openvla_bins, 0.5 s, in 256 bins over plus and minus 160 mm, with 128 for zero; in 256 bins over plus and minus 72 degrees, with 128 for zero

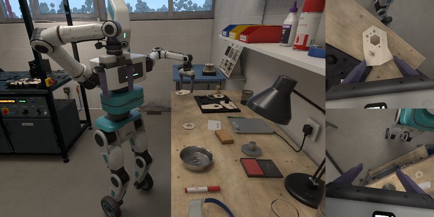R -190 -69 864, 2 91 41, 62 -33 71, 128. L 196 -155 1644, 1 91 42, -67 -31 68, 103. Base. Camera 592, -2 -91 -41

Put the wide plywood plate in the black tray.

128 128 128 128 128 128 255 165 141 97 129 202 161 185 128 128 128
